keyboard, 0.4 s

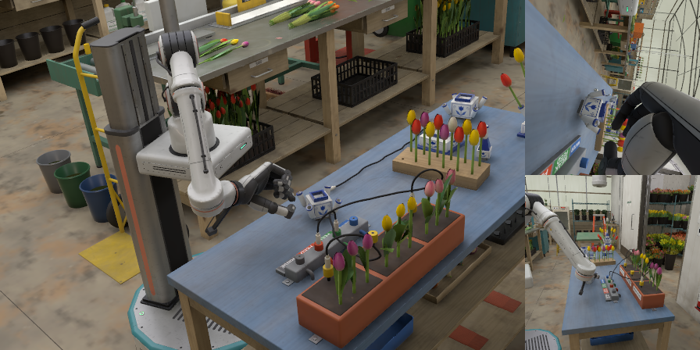R -2 885 1466, 87 50 2, 5 -12 99, 11, tips 24 44 154, 25 90 156, 9 61 105, -14 57 94, -30 56 85. Base. Camera 997, -5 47 88, 99 11 0

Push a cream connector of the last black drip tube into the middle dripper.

> d51 r6 w82 k1 q20 j20
